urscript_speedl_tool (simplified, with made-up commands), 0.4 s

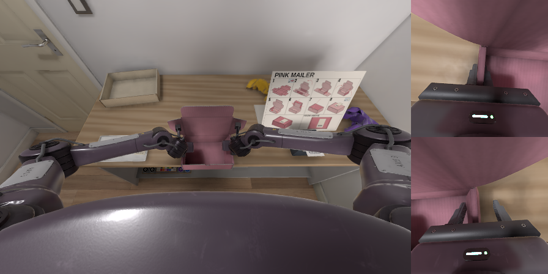R 131 678 342, -2 88 47, 100 1 2, 63. L -111 686 333, -1 89 45, 100 0 2, 9. Base. Head 0 60. Camera 1552, 0 87 50, 100 0 0

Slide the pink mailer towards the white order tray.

right: speedl(in_tool([-0.003, -0.001, -0.002, -0.02, 0.00, -0.01]), a=5)
right: rq_move(203)
left: speedl(in_tool([0.000, 0.000, 0.000, 0.00, 0.00, 0.00]), a=5)
left: rq_move(255)
set_base([0.000, 0.000, 0.000])
set_head([0.00, 0.00])
